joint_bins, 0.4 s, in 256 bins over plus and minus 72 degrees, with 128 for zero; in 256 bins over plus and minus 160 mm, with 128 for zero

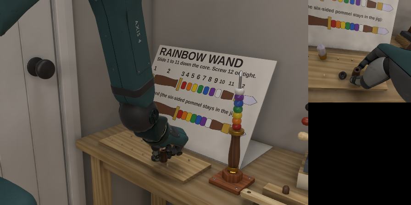R joints 13 46 118 -31 44, 614 -92 39, 36 34 -87, 69 -72 0, 6, tips 15 32 125, 15 62 125, 7 44 68. Torso joints 632. Camera -128 -325 434, 90 32 -31, 33 -94 0

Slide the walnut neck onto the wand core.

132 111 131 141 128 0 128 128 128 128 128 128 128 128 127 128
